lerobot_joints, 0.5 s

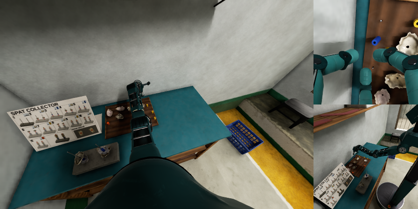R joints -10 49 52 -22 -43 -147, 767 86 131, 38 5 -93, -91 23 -36, 26, tips 0 -21 152, 18 11 153, -18 11 152. Torso joints 705. Base. Camera 107 -7 756, 64 -6 -77, -10 -100 0
{"j1.pos": -9.8, "j2.pos": 49.0, "j3.pos": 52.4, "j4.pos": -22.2, "j5.pos": -43.4, "j6.pos": -146.7, "grip.pos": 17, "thumb_x.pos": 0.0, "thumb_y.pos": -20.9, "thumb_z.pos": 152.3, "index_x.pos": 18.4, "index_y.pos": 10.6, "index_z.pos": 152.7, "middle_x.pos": -18.4, "middle_y.pos": 10.6, "middle_z.pos": 152.5, "t1.pos": 705.0, "forward.pos": 0.0, "left.pos": 0.0, "turn_left.pos": 0.0}

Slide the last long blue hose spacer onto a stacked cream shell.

{"j1.pos": -9.8, "j2.pos": 49.1, "j3.pos": 53.7, "j4.pos": -21.6, "j5.pos": -44.7, "j6.pos": -147.5, "grip.pos": 17, "thumb_x.pos": 0.0, "thumb_y.pos": -21.0, "thumb_z.pos": 152.2, "index_x.pos": 18.2, "index_y.pos": 11.0, "index_z.pos": 152.6, "middle_x.pos": -18.3, "middle_y.pos": 11.0, "middle_z.pos": 152.4, "t1.pos": 656.8, "forward.pos": -0.1, "left.pos": 0.0, "turn_left.pos": 0.0}
